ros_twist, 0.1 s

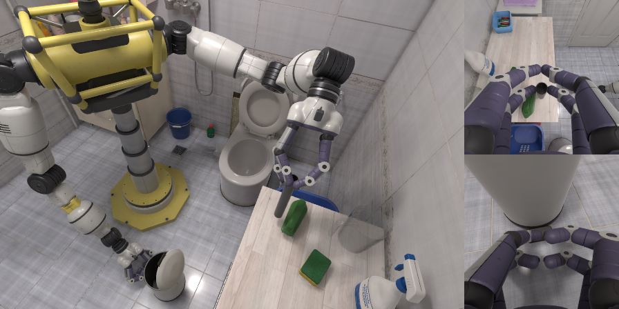R 547 -224 35, 65 29 -70, 41 -91 0, 2, tips 1 -10 234, 29 18 173, -29 18 173, -29 -18 173. L 925 273 1130, 40 -59 -70, -83 -56 0, 0, tips 29 10 234, 29 -13 234, -29 -25 234, -29 27 234. Camera 1153 -137 1701, -52 41 -75, 55 83 6

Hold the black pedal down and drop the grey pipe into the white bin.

right_twist: {linear: {x: 0.000, y: 0.000, z: 0.000}, angular: {x: 0.00, y: 0.00, z: 0.00}}
right_gripper: {position: 0.007}
right_thumb: {thumb_x: 0.000, thumb_y: 0.011, thumb_z: 0.001}
right_index: {index_x: 0.000, index_y: 0.000, index_z: 0.000}
right_middle: {middle_x: 0.000, middle_y: 0.000, middle_z: 0.000}
right_ring: {ring_x: 0.000, ring_y: 0.000, ring_z: 0.000}
left_twist: {linear: {x: -0.044, y: -0.064, z: 0.001}, angular: {x: -0.08, y: -0.02, z: 0.09}}
left_gripper: {position: 0.000}
left_thumb: {thumb_x: 0.000, thumb_y: 0.000, thumb_z: 0.000}
left_index: {index_x: 0.000, index_y: 0.000, index_z: 0.000}
left_middle: {middle_x: 0.000, middle_y: 0.000, middle_z: 0.000}
left_ring: {ring_x: 0.000, ring_y: 0.000, ring_z: 0.000}
